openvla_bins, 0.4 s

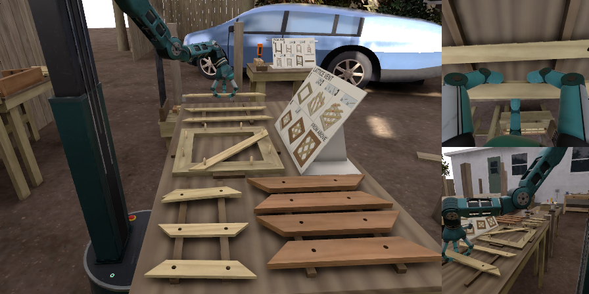R 18 -259 1419, 1 90 44, -86 -22 45, 48, tips 0 -31 138, 27 16 140, -29 17 140. Base. Camera 1321, -1 -90 -45

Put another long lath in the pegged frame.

128 128 128 128 128 128 57 128 128 128 128 128 128 128 128 128 87 131 101
